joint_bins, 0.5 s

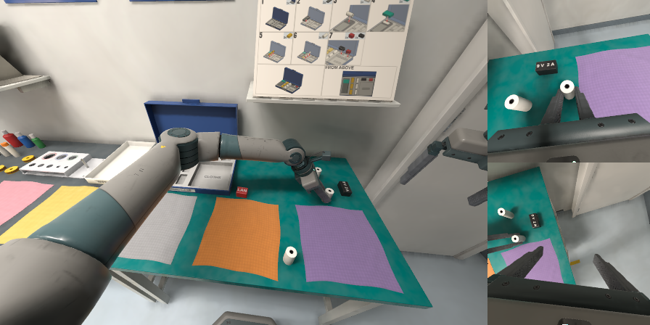R joints 106 78 -84 120 -85 103 -113, 479 -472 209, 15 -7 -99, -42 -91 0, 128. L joints 84 3 -96 84 92 -43 -12, 579 -267 28, 0 -64 -77, -100 0 0, 28. Torso joints 589. Base. Head 6 40. Camera 139 6 544, 76 8 -65, 11 -99 0

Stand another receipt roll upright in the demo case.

128 128 128 128 128 128 128 255 139 136 137 139 134 118 132 3 128 128 128 128 128 128
